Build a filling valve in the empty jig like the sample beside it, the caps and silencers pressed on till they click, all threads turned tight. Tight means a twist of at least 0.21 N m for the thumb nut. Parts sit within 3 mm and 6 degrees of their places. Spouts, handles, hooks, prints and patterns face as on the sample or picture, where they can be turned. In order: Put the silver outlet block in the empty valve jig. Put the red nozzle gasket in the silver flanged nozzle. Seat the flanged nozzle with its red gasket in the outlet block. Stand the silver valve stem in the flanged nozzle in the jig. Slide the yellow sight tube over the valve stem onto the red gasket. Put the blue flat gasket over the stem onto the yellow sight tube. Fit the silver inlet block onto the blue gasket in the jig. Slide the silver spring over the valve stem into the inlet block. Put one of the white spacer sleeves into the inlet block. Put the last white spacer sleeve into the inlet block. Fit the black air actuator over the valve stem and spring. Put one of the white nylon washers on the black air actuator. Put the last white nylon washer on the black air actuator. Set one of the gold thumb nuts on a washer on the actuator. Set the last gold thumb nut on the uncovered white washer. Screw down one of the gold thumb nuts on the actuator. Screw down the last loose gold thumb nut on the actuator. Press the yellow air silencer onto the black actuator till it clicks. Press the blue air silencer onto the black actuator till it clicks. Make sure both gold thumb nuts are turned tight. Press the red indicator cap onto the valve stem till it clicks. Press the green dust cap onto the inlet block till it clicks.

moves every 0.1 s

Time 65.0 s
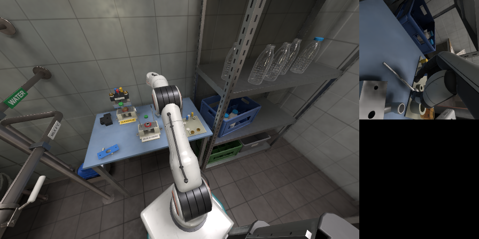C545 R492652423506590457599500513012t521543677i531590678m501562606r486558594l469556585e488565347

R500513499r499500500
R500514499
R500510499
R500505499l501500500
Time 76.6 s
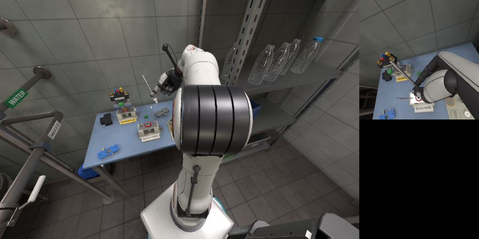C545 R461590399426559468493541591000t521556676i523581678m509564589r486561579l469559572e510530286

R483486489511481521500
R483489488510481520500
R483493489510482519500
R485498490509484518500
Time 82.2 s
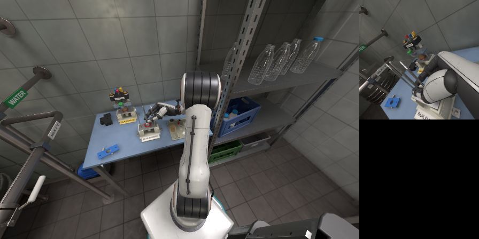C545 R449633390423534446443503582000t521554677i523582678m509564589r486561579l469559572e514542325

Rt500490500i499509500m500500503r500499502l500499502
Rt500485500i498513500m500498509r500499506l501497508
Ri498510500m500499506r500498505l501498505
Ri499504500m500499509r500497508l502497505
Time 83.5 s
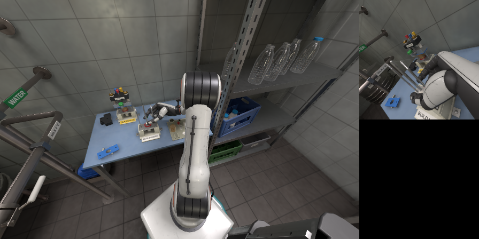C545 R449633390423534446443503582019t521538677i521596678m509561605r486557594l469556584e514542325

hold
hold
R500499499
hold
R500494499t500495500i500504500
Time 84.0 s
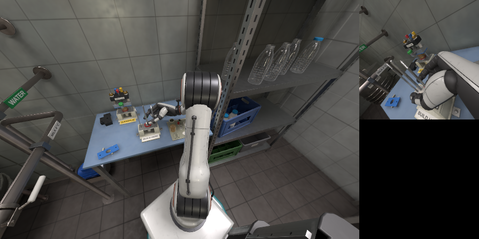C545 R449633389423534446443503582019t521538677i521596678m509561605r486557594l469556584e514542325

R500483499t500489500i500510500
R500469499t500485500i500514500
R500458499
R500452500
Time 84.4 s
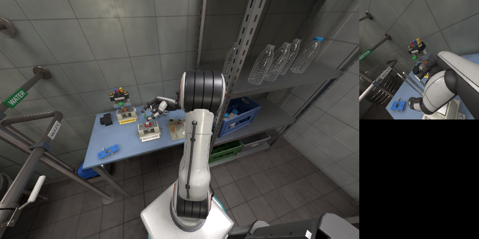C545 R449618389423534446444503583042t521523677i521610678m509561605r486557594l469556584e513538317

R500454500
R505460501501497499500
R514469503505491497500
R525476507510486495500
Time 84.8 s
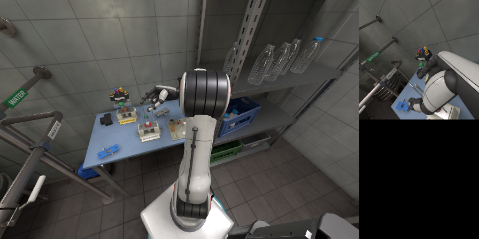C545 R454603391429540442437500578043t521522677i521610678m509561605r486557594l469556584e513535310

R533483509513481493500
R538490510514478491500
R539499510515476490500
R538510509515476491500
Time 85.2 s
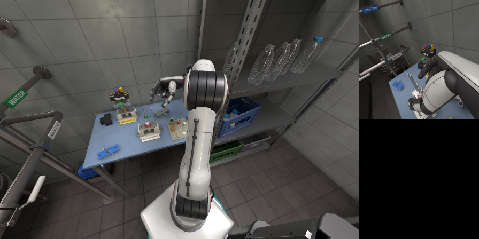C545 R471601394456563436416496553043t521522677i521611678m509561605r486557594l469556584e515539320

R535521508514478492500
R531532506512481492500
R525542504510484493500
R519549503507487495500
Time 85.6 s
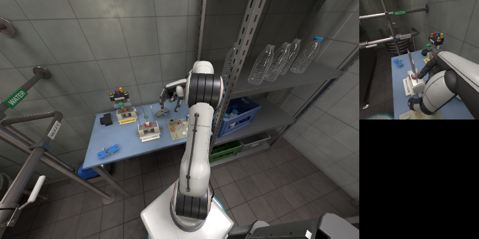C545 R485617397480577439404498530043t521522677i521611678m509561605r486557594l469556584e517545330

R513552502505491497500
R509551501504494498500
R506547499503497498500
R503540499
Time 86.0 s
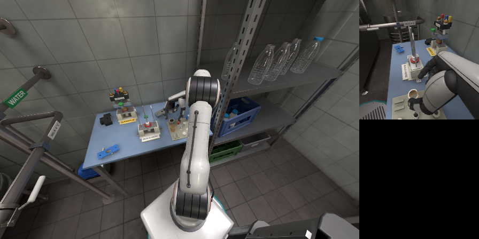C545 R489639398487580441402500522043t521522677i521611678m509561605r486557594l469556584e518551337

R501529499502499499500
R500518499
R500507499501500500500
hold
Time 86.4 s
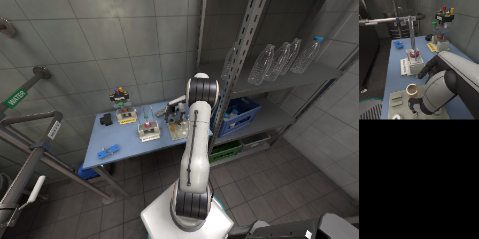C545 R489646398487580442402500522043t521522677i521611678m509561605r486557594l469556584e518553339

hold
hold
R498502493t500506500i500495500
R497505487
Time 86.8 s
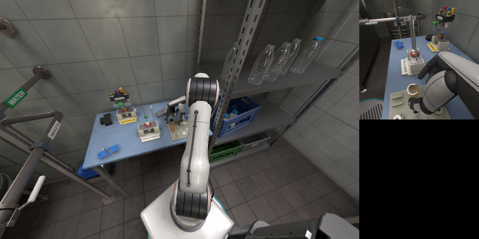C545 R489647396487580442402500522038t521525677i521608678m509561605r486557594l469556584e518552339

R497509488i500495500
R498512492t500505500i500496500r500500499
R499512496t501500500i500499500r499500500
R500509499r499500500
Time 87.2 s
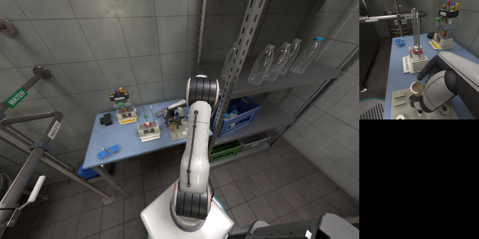C545 R488652394487580442402500522033t521529677i521604678m509561605r486557594l469556584e518552338

R500504499t500499500r500500501
hold
hold
hold
Rt500505500i500495500
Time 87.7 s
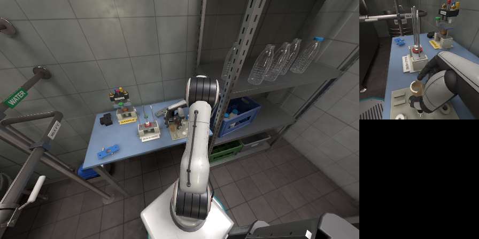C545 R488653393487580442402500522033t521529677i521604678m509561605r486557594l469556584e518552339

hold
Rt500505500i500495500
Rt500504500i500495500
Rt500504500i500495500
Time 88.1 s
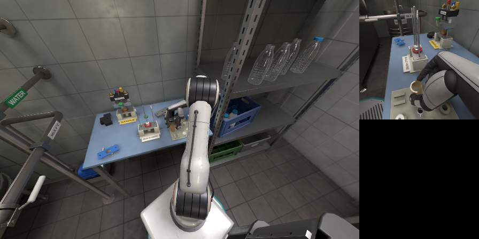C545 R488653393487580442402500522024t522535677i522598678m509561605r486557594l469556584e518552339

Rt500504500i500494500
Rt500504500i500494500
Rt500502499i500497499r500500499
Rt500507498i500494498m500500498r500500497l501500498
Rt500512497i501489497m500499495r500500496l501501496
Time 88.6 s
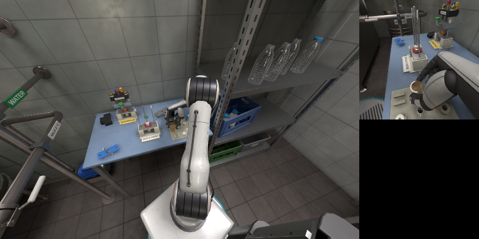C545 R488652393487580442402500522020t522537676i522595678m509561605r486557593l470556584e518552339

Rt501513497i502488497r500500496
Rm500500495r500500496l501501496
Rm500500495r500500496l501501497
Ri501488497m500500496r500501496l501501497
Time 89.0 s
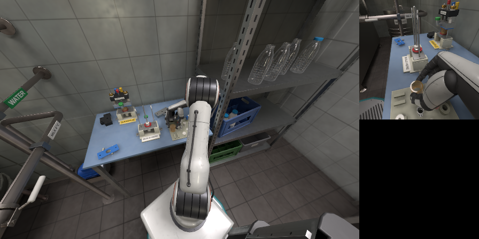C545 R488653393487580442402500522019t521538676i522594678m509561598r486557588l470557579e518552339

Rm500500496r500501496l500501497
R500493499m500500496r500501496l500501497
R500482499m500500496r500501496l500501497
R499469499m500501497r499501496l500501497
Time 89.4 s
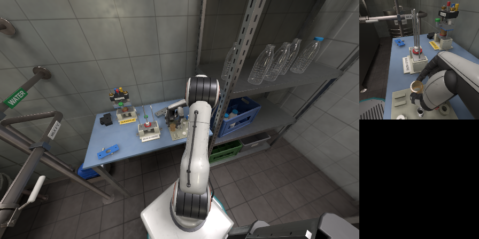C545 R488649393487580442402500522019t521538676i522594678m510561592r486558583l470559575e518551337

R498457499
R496451499500501500500m500502498r499502498
R494448498500503500500
R491447498500504500500
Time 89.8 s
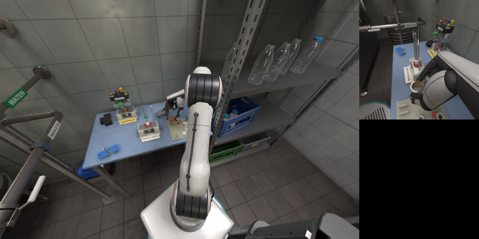C545 R486629393486581443403500524020t521538676i522594678m510563590r485560580l469559573e517545329

R487446498499504500500
R483449497499506500500
R479452497499508500500
R473454496500510500500
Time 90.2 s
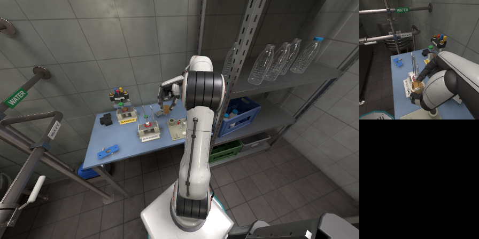C545 R479607393481581445406500533020t522538676i522594678m510563589r485560580l469559573e514539320

R468459495500512501500
R462465494500515501500
R458474494500517500500
R457483494500517501500
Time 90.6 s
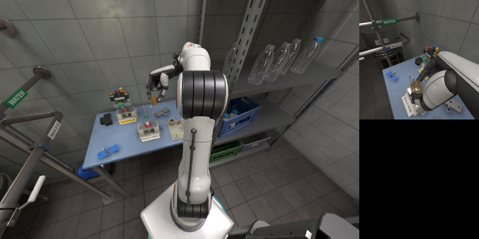C545 R462591391470581449415501552020t522538676i522594678m510563589r485560580l469559573e511534307

R461492495501516501500
R470502496501512501500
R481509497501508501500
R491511499501505501500
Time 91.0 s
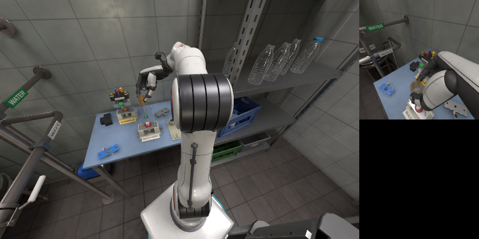C545 R448591390462581455425501566020t522538676i522594678m510563589r485560580l469559573e509532298

hold
R500501500501501500500
hold
R500500499
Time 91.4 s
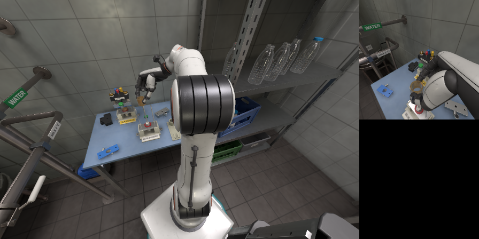C545 R447592390460581457426500567020t522538676i522594678m510563589r485560580l469559573e509531296

R500501499
R501503500
R501508500
R501515500
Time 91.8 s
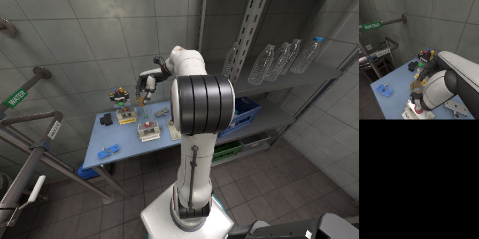C545 R447594390460581457426500568020t522538676i522594678m510563589r485560580l469559573e509531297

R501522500
R501525499
R500526499
R500526499
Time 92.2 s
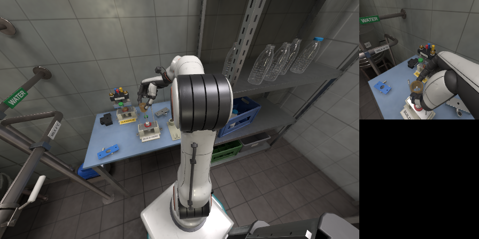C545 R447605390460581457426500567020t522538676i522594678m510563589r485560580l469559573e509532299

R501527499
R501526500
R500526500
R500526499
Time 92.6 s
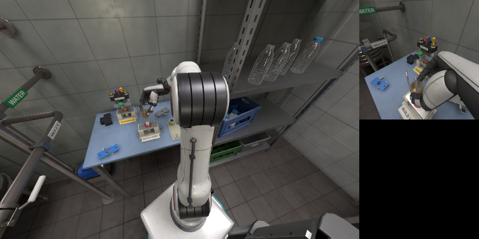C545 R447617391460581456426500567020t522538676i522594678m510563589r485560580l469559573e509533302

R500526499
R501526499
R501522500
R501518500
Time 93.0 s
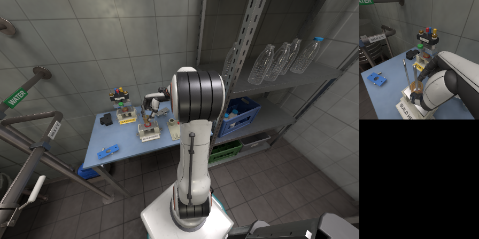C545 R448628390460581456426500567020t522538676i522594678m510563589r485560580l469559573e508534306

R500512499
hold
hold
hold
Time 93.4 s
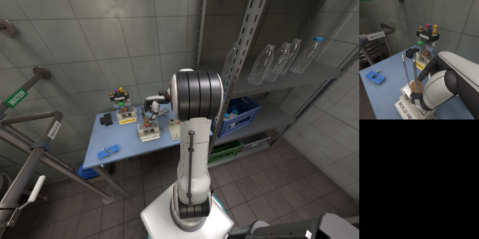C545 R448632390460581457426500568020t522538676i522594678m510563589r485560580l469559573e508534308

R500500499
R501502500
R501503500
R501503500
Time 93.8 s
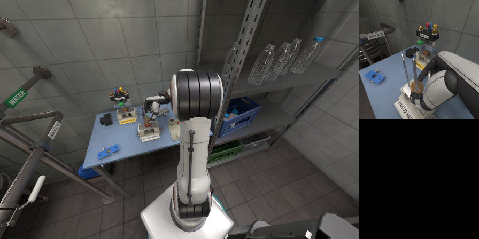C545 R448633391460581457426500568020t522538676i522594678m510563589r485560580l469559573e508534308

R500503499
R500503499
R500502499
hold
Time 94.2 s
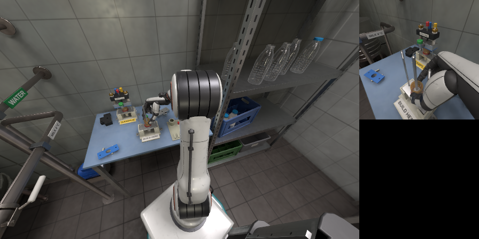C545 R448634391460581457426500568020t522538676i522594678m510563589r485560580l469559573e508535309

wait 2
Rt500506499i501494499
Rt500501500i500499500
Rt500499500i500501500
Rt500498500i500501500
Rt500498500i500502500
Rt500498500i500503500
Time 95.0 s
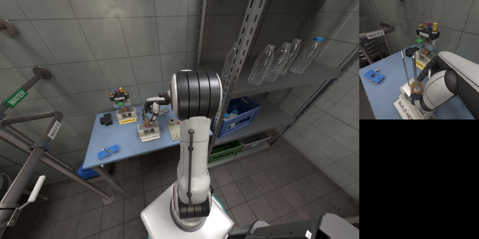C545 R448634391460581457426500568024t521535676i521597678m510563589r485560580l469559573e508535309

Rt500498500
Ri500503500m500499507r500500504l501497504
Rm500499508r500498505l500498504
Rt500499500m499500509r500498509l501498508
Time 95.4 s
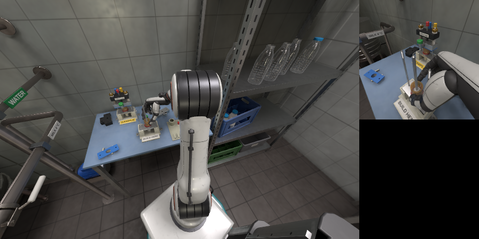C545 R448634391460581457426500568027t521533676i521600678m509562597r486559584l469557577e508535309

Rm499500508r500498507l501499506
Rm500500503r500500505l500500504
Rm500500503r500500503l500500502
Rm500500503r500500503l501500502
hold
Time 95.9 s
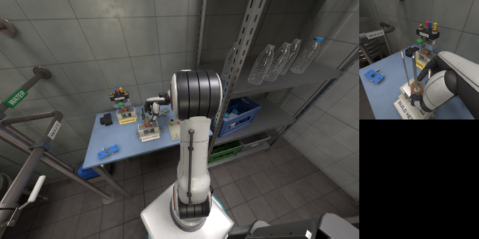C545 R448634391460581457426500568028t521533676i522601678m509562603r486558592l469556583e508535309

R500495499t500494500i500505500m500500502l501499502
R500487499t500488500i500511500
R500477499t501484500i500515500m500500501r500500501
R500469499t501483500i500516500
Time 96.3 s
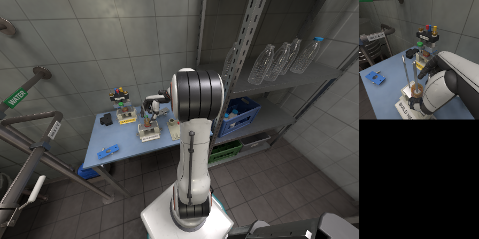C545 R448629390460581457426500568044t521521676i522612678m509562605r486557594l470555585e508534306

R499462499500499500500t500483500i500517500
R496459497500497500500t500483500i500517500
R492459495500494500500t500483500i500517500
R489463492500492500500t500484500i500516499
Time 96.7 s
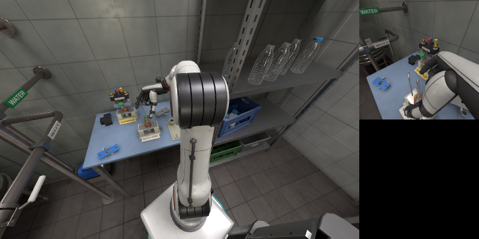C545 R446612389462581456424500564079t521499677i521636679m509562605r486557594l470555585e508532301

R485468490501490500500t500486499i500512498
R482475488501488500500
R479484486501486500500t500497499
R475492484501484501500
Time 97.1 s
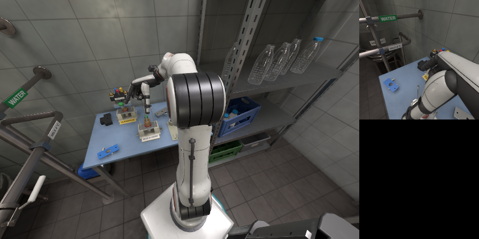C545 R439601384471583452413499550098t521485675i521648676m509562605r486557594l470555585e506533302

R471501481501482501500
R469508479501479500500
R467514478501478500500
R467520478502479501500
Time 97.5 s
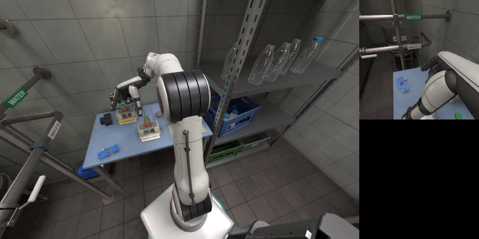C545 R426604375487584447402499521098t521485675i521648676m509562605r486557594l470555585e500535310

R468524478502480501500
R470526478501480501500
R471527480501481501500
R472529480502482500500
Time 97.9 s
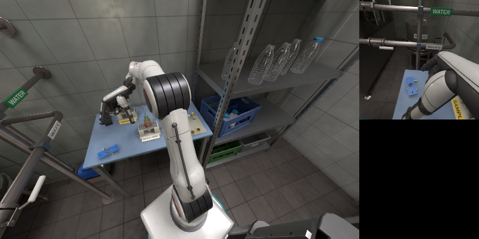C545 R413616366503585448401498490098t521485675i521648676m509562605r486557594l470555585e491541318

R473530480502483500500
R475530481502484501500
R476531482502485501500
R476533482501485501500
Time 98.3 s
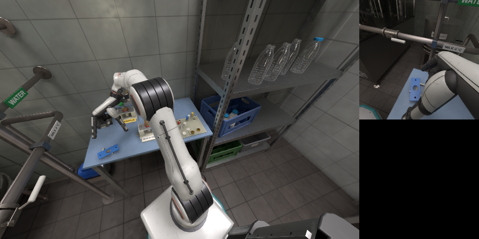C545 R402629358517587453406499465098t521485675i521648676m509562605r486557594l470555585e480547323

R477534483501485501500
R480533484502486500500
R483531486502489500500
R486529489501491501500
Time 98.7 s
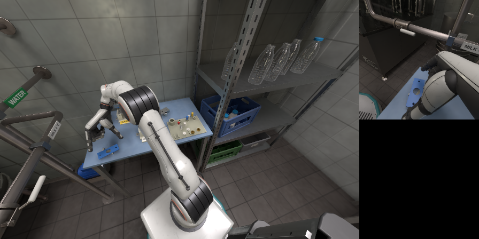C545 R394645351527588460416501445098t521485675i521648676m509562605r486557594l470555585e468556327

R491524493501494501500
R497518496
R500510498500500501500
R501504500
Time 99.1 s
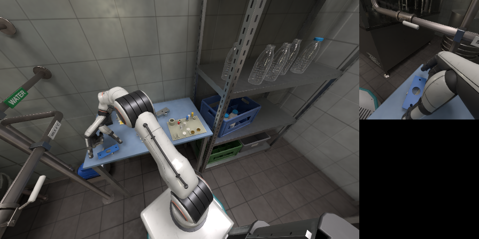C545 R391653349529588462420501441098t521485675i521648676m509562605r486557594l470555585e464560329

R501500501500500501500
hold
hold
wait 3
R502499500
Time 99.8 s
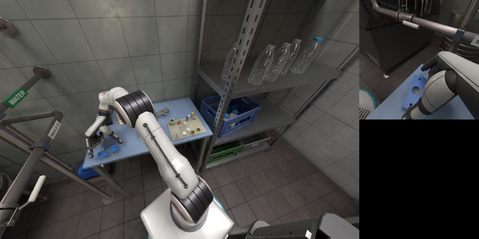C545 R391654349528588462420500441098t521485675i521648676m509562605r486557594l470555585e464560329

hold
hold
hold
R501505499t500506501i500496501
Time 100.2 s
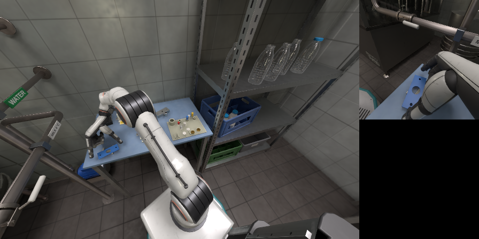C545 R391654349528588462420500441098t521485675i521647677m509562605r486557594l470555585e464560329

R501511499
R501512499t500504501i500496501
R501509500
R501505500
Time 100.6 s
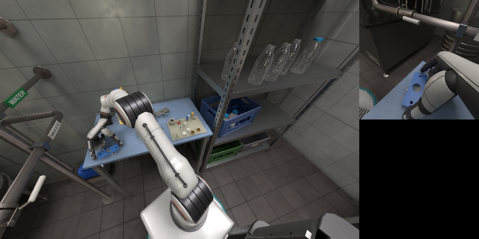C545 R391659349528588462420500441090t522491677i521642678m509562605r486557594l470555585e463562330

hold
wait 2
Rt500505500i500494500
hold
Rt500504500i500496500
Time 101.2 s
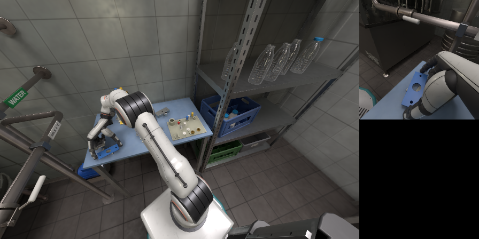C545 R391659349528588462420500441083t522495677i521637678m509562605r486557594l470555585e463562330

Rt500504500i500495500
Rt500504500i500495500
Rt500504500i500495500
Rt500502500i500499500
Rt499506501i500495501m500500498r500500498l500501498
Rt499511501i500490501m500499495r500500496l501500496
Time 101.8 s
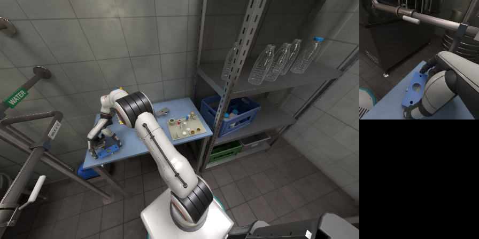C545 R391659349528588462420500441078t522498677i521632678m509562604r486558593l470556584e463562330

Rt499512501i500489501r500500496l501501496
Rt500512501i500488501m500500495r500500496l501501496
Rt500512501m500500495r500500496l501501496
Rm500500496r500501496
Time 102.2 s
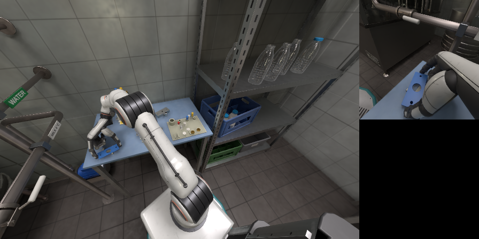C545 R391659349528588462420500441076t522499677i521631678m509561597r486557587l470557578e463562330

Rm500500496r500501496l500501497
Rm500500496r500501496l500501497
R501493500m500500496r500501496l500501497
R501482500m500501496r500501496l500501497
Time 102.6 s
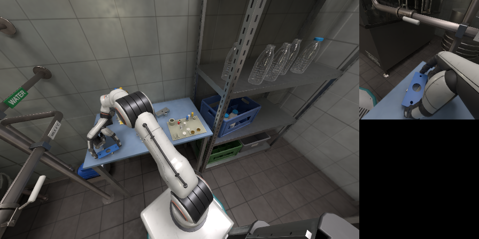C545 R391657349528588462420500441076t521499677i521631678m509561592r486559582l470558574e463562329

R502469501
R503459502i501488501m500502498r499502498l500501498
R506452503500501500500
R509450505500502500500
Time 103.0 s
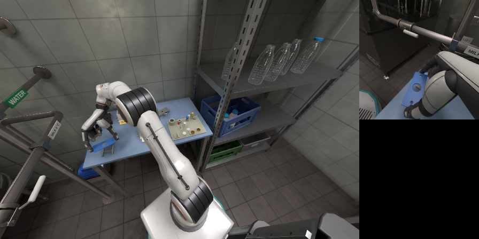C545 R393639350527588462419500442077t521499677i521631678m509563589r486560580l469559572e467556326

R513450509500502500500
R517451512500502499500
R522453515499503499500
R525457517499504499500
